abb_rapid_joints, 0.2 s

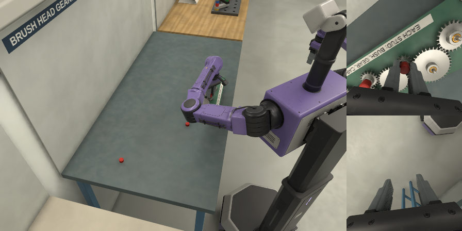R joints 137 105 61 115 -38 -141 63, 362 -491 181, 0 0 -100, -9 100 0, 50. L joints 68 30 109 90 -68 -121 101, 527 103 58, 0 0 -100, -5 100 0, 21. Torso joints 768. Base. Camera -385 858 1063, 62 -34 -71, -50 -87 -1
T_ROB_R: MoveAbsJ [137.0,104.7,60.8,115.2,-38.0,-141.1,62.8], vmax, fine, tool0;
T_ROB_R: g_MoveTo 50.0;
T_ROB_L: MoveAbsJ [67.7,29.5,109.4,90.4,-68.0,-120.8,100.5], vmax, fine, tool0;
T_ROB_L: g_MoveTo 21.0;
Set_torso [767.9];
Set_base [0.0,0.0,0.0];

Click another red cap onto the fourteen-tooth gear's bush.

T_ROB_L: MoveAbsJ [67.7,29.5,109.3,90.4,-68.0,-120.8,100.5], vmax, fine, tool0;
T_ROB_L: g_MoveTo 40.0;
